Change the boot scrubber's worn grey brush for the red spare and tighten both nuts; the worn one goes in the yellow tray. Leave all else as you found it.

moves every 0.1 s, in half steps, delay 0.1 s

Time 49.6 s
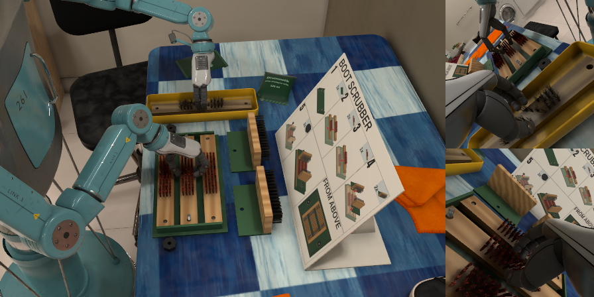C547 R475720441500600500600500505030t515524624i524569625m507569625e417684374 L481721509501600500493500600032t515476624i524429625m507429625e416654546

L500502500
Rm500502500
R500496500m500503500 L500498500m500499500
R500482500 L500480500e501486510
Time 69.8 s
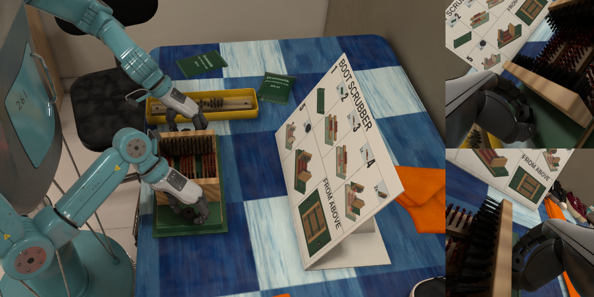C547 R477718408500600500592500460038t515520625i523574626m506573626e403689368 L472718473500600500402500520037t515480624i524427626m506427625e407668539

R500484500 L500478500e509488507
R500468500500498500500 L500460502500496500500
R493456493500488500500 L489452507500480500500
R484450484500476500500e505496460 L478454513500462500500
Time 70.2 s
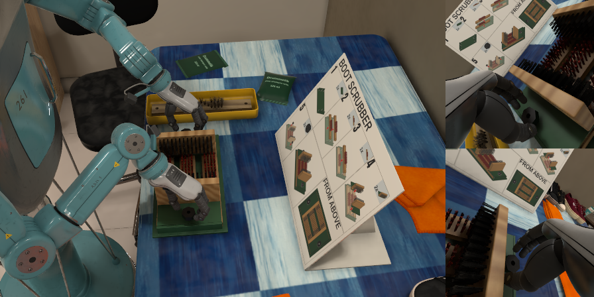C547 R476712408500600500593500464038t515520625i523574626m506573626e405689367 L472711474500600500401500514038t515480624i524427626m506427625e408666540

R478456479500466500500 L474462515500452500500
R478466479500464500500 L476472515500450500500
R482478482500472500500 L480480514500460500500
R487486488500480500500 L485488510502472500500
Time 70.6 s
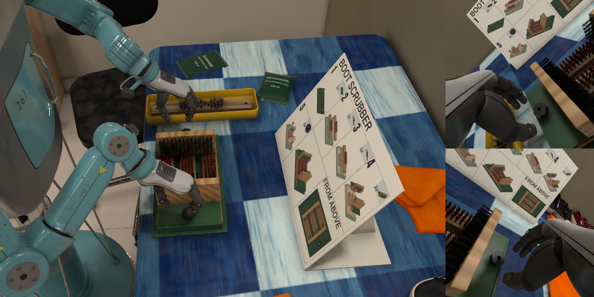C547 R472705403500600500599500486038t515520625i523574626m506573626e404687357 L467705477501600500402501481038t515480624i524427626m506427625e408670536

R495494495 L493494505502486500500
R498498498
R500500498500500500500 L500500500
R500500500
hold
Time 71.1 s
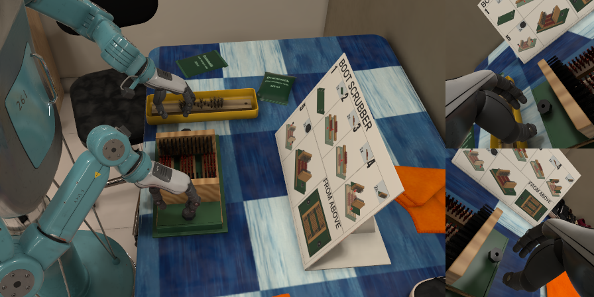C547 R471704403500600500600500491038t515520625i523574626m506573626e403687354 L466704477501600500403501475038t515480624i524427626m506427625e408671535

hold
Lt504498500i500496500m500499500
Lt529484498i501478499m500487503
Lt548463485i502456491m500465502
Lt546445468i502441475m499442492
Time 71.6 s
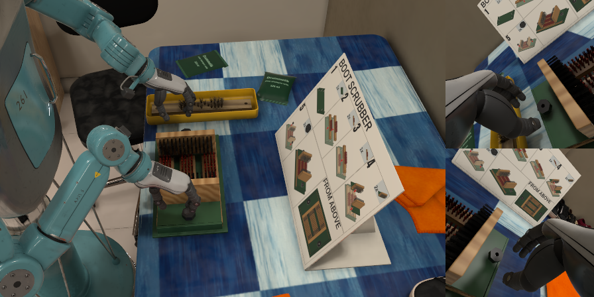C547 R471704403500600500600500491038t515520625i523574626m506573626e403687355 L466704477501600500403501475042t545465622i525403625m506411629e408671535

Lt518438457m498438475
Lt489449462i500479485
Lt489473478i500491492m499482485
Li500495494m500494494
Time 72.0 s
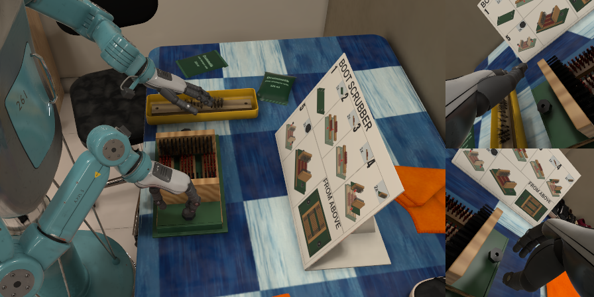C547 R471704403500600500600500491038t515520625i523574626m506573626e403687355 L466704477501600500403501475029t560399576i527360601m505350605e408671535

Lt495496498m500497497
Rt505502500i501504500m500501500 Lt495498501i500498497
Rt530516497i502522499m500512502 Lt496499501i500498497
Rt548537485i503544491m500532502 Lt500501501
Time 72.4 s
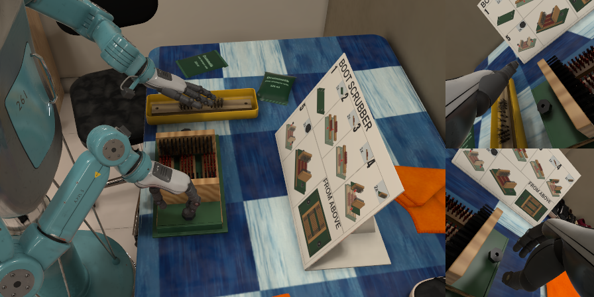C547 R471704403500600500600500491040t525524625i524581626m507577626e403687355 L466704477501600500403501475028t556396574i526359600m505347602e408671535

Rt546555468i502556477m499564488 Lt501500500
Rt518562457i501542476m498562477 Lt499500500
Rt491551462i500524481m498541477 Lt499499500
Rt484529479i500510490m499516486
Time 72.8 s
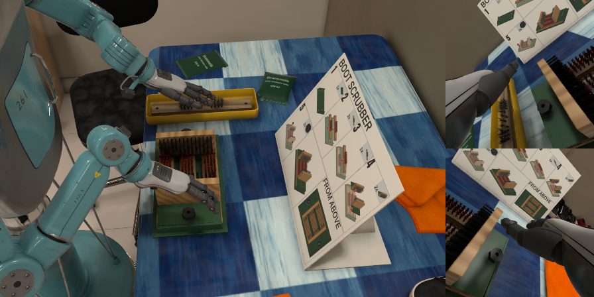C547 R471704403500600500600500491035t568593581i527638602m505647609e403687355 L466704478501600500403501475028t556396574i526359600m505347602e408671535

Rt492509493i500505495m499506493
Rt494502501
R500500500508502499500t497501500 L498500500492498497500
R496502500521504494500 L496500500481494494500
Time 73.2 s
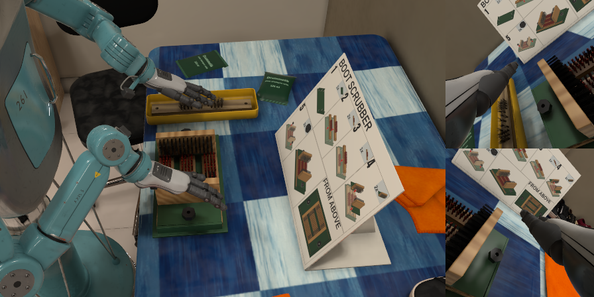C547 R471704403501600502600500490030t557603575i527643597m504653602e403687354 L466704477501600499403501475028t556396574i526359600m505347602e407671535

R492502497535508492500 L490502501467492488500e451494536
R490502497548512490500 L486502500454488480500e430490548
R490504499556514487500 L486504498446486477500
R490506501558514487500 L486506498444486477500
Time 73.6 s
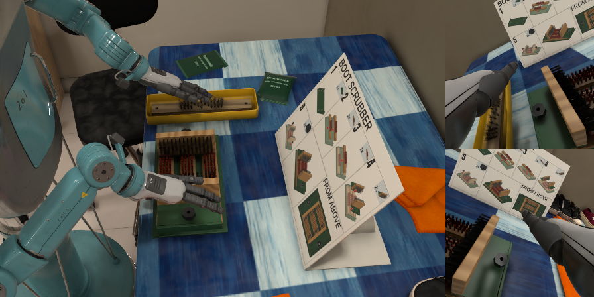C547 R470704404509594534598497482030t555604574i527643597m504653602e388687349 L464704476515594469406503466028t556396574i526359600m505347602e394670544

R490506501558514487500 L486506498444486477500
R490510503558514487500 L486508496444486477500
R489512509558514485500 L487512490444486477500
R488514513558514485500 L488514486444486477500
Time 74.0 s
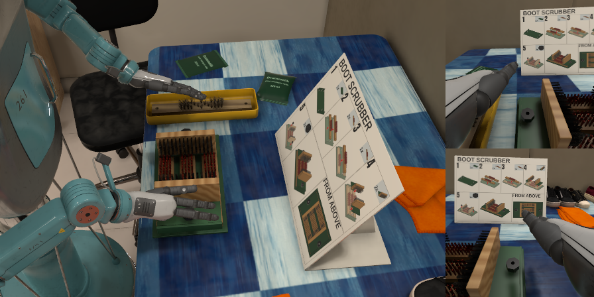C547 R468705406522570568596498471030t555604574i527643597m504653602e370685347 L462705474533571437411502455028t556396574i526359600m505347602e375669547

R488516517558514485500 L486516480442486477500
R489520521558514487500 L487520476442486477500
R489522523558514487500 L487522474446488477500
R489522527554514486500 L489524473450488478500
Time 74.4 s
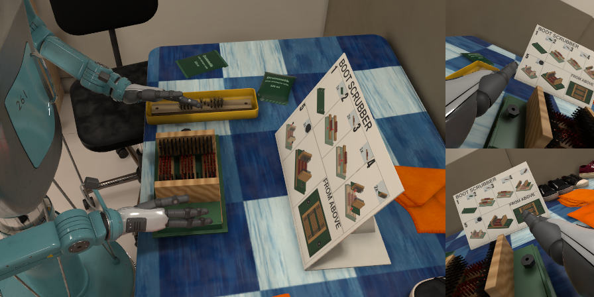C547 R466708411535534587592503462030t555604574i527643597m504653602e362683348 L460707469549534419415497447028t556396574i526359600m505347602e354679529

R491520523546512489500 L491522475458488483500
R494514519535508492500 L492518479467490486500
R496510514523506495500 L496510485479494491500
L499504492490498497500
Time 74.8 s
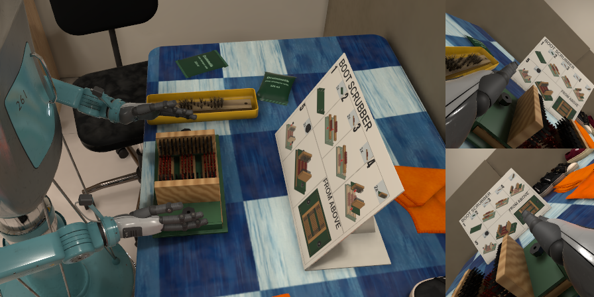C547 R465710415543507590590508457030t555604574i527643597m504653602e363684349 L458710464556508418418492443028t556396574i526359600m505347602e345684503

hold
hold
L500498500
R517508506 L496504500
R550522520 L486518498498500498500
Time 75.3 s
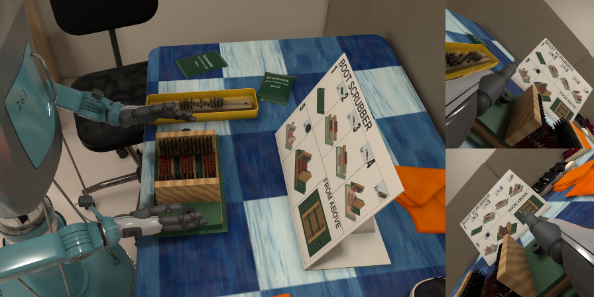C547 R465711415543506590590508457030t555604574i527643597m504653602e365685350 L458710464556507418418491443028t556396574i526359600m505347602e345684502

R571528531 L480524496
R573522531 L480522496e489498474
R549512530 L488512482500502500500e493498473
R514506536 L496506453e501502462
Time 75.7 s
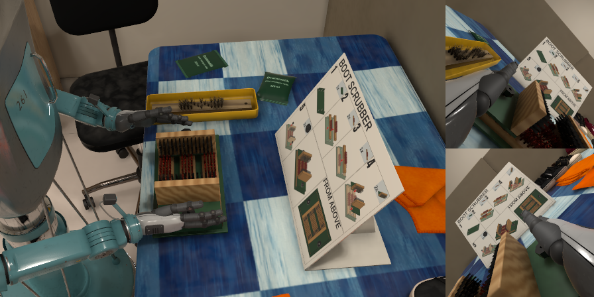C547 R479715421543506590590508457030t555604574i527643597m504653602e378689357 L454715463557506418418492443028t556396574i526359600m505347602e342683496

R479500528 L516502448
R450498516m500500501 L544502469
R432498510 L564500488m499506508
R423498507500498500500m501498503 L571500493m499508511
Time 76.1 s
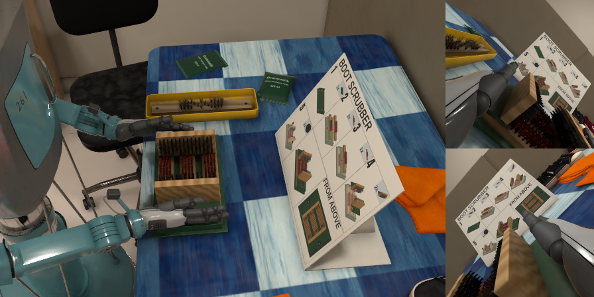C547 R474716423543507590590508456031t555604574i527643597m504656599e371688357 L460715456557506418419492442031t556396574i526359600m505341594e349686492

R423498507m501495506 L571500493m499508511
R425496505 L572498491m499508510
R441496487m502494508 L561498495
R471498458m502491512 L539498511m499506507
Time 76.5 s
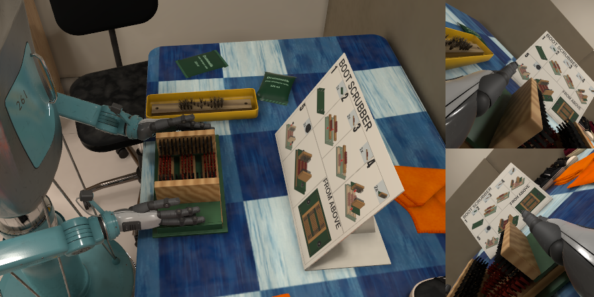C547 R459715422543507590590508456033t555604574i527643597m503660594e360684354 L474716458558507419419492442028t556396574i526359600m504347602e361690495

R517500458m503491511 L495498524
R568504486m501496505 L442500529m500501501
R601504518m500501499 L402500524m501497496
R607502535m499502497 L387498515m501496495e399464486
